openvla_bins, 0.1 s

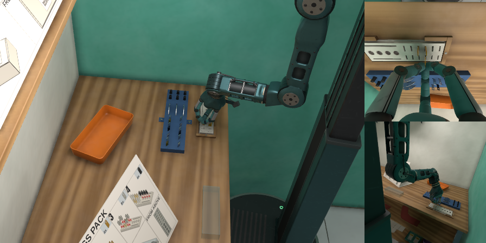R 82 -10 1795, -32 66 68, -52 47 -71, 0, tips 0 -8 152, 7 4 152, -6 4 152. Base. Camera 1292, 6 -71 -70

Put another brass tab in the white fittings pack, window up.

128 129 129 128 128 128 0 128 128 128 128 128 128 128 128 128 128 128 128
